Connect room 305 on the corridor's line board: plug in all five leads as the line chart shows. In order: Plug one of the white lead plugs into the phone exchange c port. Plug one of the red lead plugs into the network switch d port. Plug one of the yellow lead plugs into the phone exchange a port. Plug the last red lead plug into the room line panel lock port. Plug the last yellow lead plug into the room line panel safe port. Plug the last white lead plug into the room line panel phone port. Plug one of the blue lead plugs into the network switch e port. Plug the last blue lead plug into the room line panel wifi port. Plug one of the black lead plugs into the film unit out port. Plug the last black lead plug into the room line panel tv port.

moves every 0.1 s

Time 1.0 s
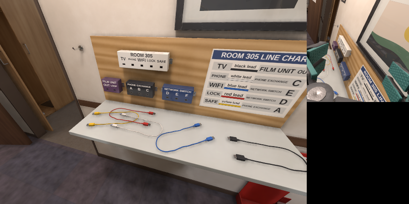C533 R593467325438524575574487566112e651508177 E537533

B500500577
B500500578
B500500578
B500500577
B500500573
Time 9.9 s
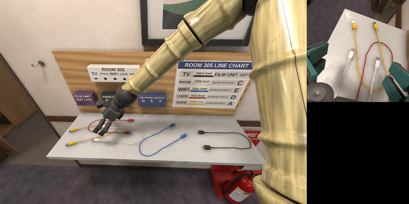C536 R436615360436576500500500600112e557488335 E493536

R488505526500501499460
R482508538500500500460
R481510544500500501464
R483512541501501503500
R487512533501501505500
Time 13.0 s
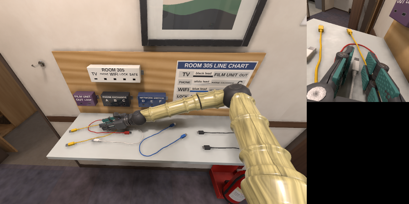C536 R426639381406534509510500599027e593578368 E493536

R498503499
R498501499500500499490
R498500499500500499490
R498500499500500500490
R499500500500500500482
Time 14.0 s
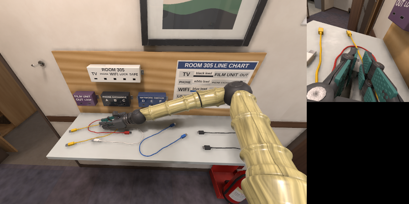C536 R427635380407534510511501599014e593574367 E493536

R502472496499508495500
R505476495499513492500
R507484495498515490500
R508490495497516490500
R509494496497517491500
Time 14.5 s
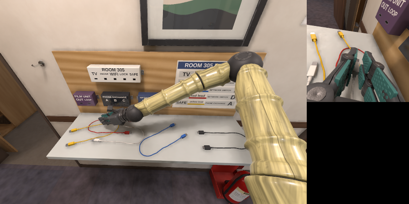C536 R430626378416546528532501595014e585543364 E493536

R509494496497517492500e472450487
R509494496497517494500e472456487
R509494496497518495500e474462488
R510494497498518495500e476470489
R511494497498518496500e477476490
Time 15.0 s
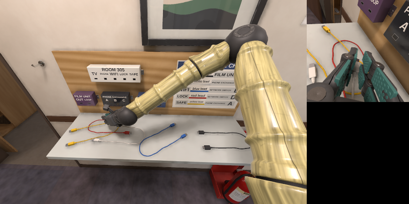C536 R435623377434556550560501580014e573522358 E493536

R511494497498519498500
R511493497499519499500
R512494497500519500500
R513494497501519500500
R512494498503518501500
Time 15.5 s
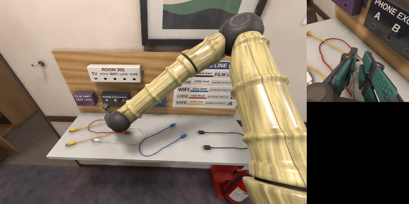C536 R442619375457557570585500552014e564515355 E493536

R511494498504518501500
R511494498504518502500
R511494497505518502500
R511494498507518502500e470496497
R510495498508518502500
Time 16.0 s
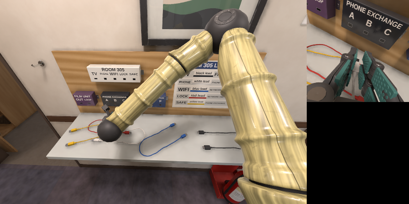C536 R449615374480548585597500523014e552513354 E493536

R509495498509517501500
R509495499509516501500
R508497502508514501500
R507499505507511500500
R505501510505507500500
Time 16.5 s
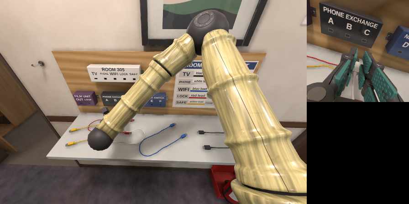C536 R454614376501535593600500499014e539514354 E493536

R502502512503504500500
R501502508
R500500502500501500500
hold
R500500500
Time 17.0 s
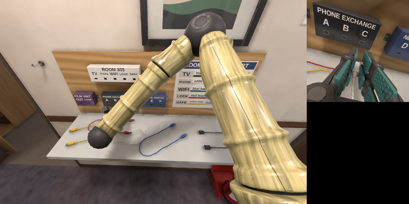C536 R454614378504534594600500496014e538515354 E493536

hold
hold
hold
R501500500
hold
hold
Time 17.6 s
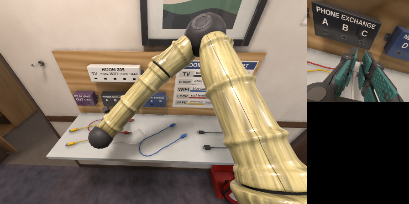C536 R454614379504534594600500496014e538515354 E493536

hold
R501496508
R502493518500501499500
R503492522
R502492520e509495498
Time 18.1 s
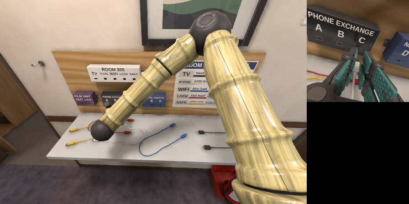C536 R455612385505534594600499495014e541515354 E493536

R501493517e507495498
R501495513500500500500
R501498511
R501499510
R500500508
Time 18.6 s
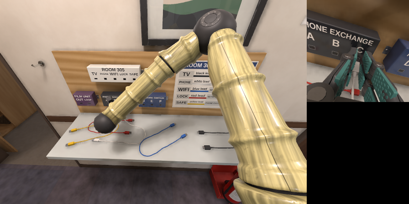C536 R456610392505535594600500495014e544514354 E493536

R500500507
R500501507
hold
hold
R500501507502501500500
R500501512503501500500
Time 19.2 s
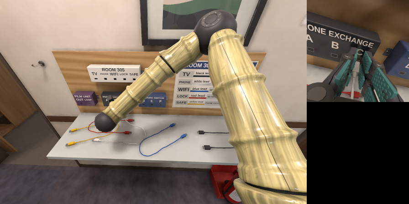C536 R455610394505534594600500495014e544514355 E493536

R499500513504500500500
R500500511505500500500
hold
R500500510
R500500505502500500500
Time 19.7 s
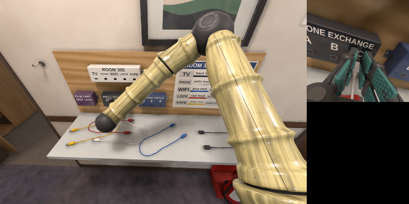C536 R455610396506531595600499494014e543515355 E493536

R500500501501500500500
R499500500
hold
hold
R500500500500500501513
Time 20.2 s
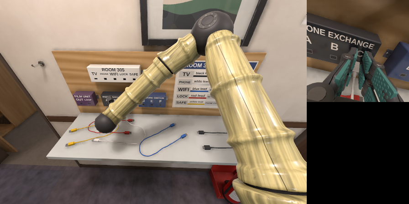C536 R455610395506531595600499494014e543515355 E493536

hold
hold
R499500500
R498494496500501499500
R496483488498502499500
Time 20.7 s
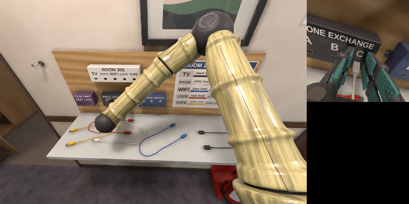C536 R455610395506531595600500494027e543514354 E493536

R492480481494505498500
R487486478490509496500
R482494479487511494500
R480499481486511494500
R482503483486512496500
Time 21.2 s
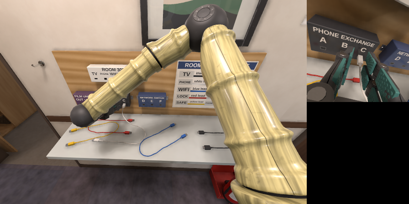C536 R448603384523546586597490480027e535511351 E493536

R484507485486514498500
R486513490488515498500e471508498
R489518496490516499500e466502492
R492522501493517500500e470509497
R496526505496518501500
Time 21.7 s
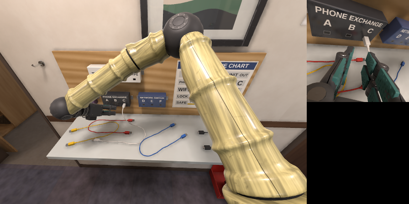C536 R441611380546561565588481456027e520516351 E493536

R501530509499519501521
R504528510503519501500e476516499
R507524508506517500500e473505492
R511519506509516499500
R515516507512514498500
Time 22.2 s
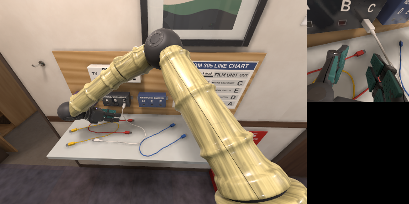C536 R444625385565557550568486428048e507525351 E493536

R518514507514512496500
R520510508513509495500
R522510510511507496500
R522509512508505497500
R518508511504503498500
